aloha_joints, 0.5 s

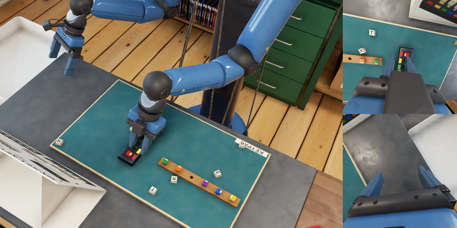R joints 30 -7 120 3 -85 170, 434 -407 95, 43 -18 -89, -34 -94 3, 94. L joints -23 21 88 0 -93 22, 572 8 91, 24 -10 -97, -3 -100 9, 30. Torso joints 725. Base. Camera 1120 386 1015, -58 -30 -76, -52 85 6
[-0.401, 0.360, 1.530, -0.006, -1.629, 0.379, 0.32, 0.527, -0.123, 2.092, 0.060, -1.489, 2.967, 1.00, 0.725, 0.000, 0.000, 0.000]

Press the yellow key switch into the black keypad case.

[-0.141, 0.051, 1.899, -0.005, -1.432, 0.102, 0.32, 0.526, -0.122, 2.089, 0.059, -1.488, 2.967, 1.00, 0.725, 0.000, 0.000, 0.000]
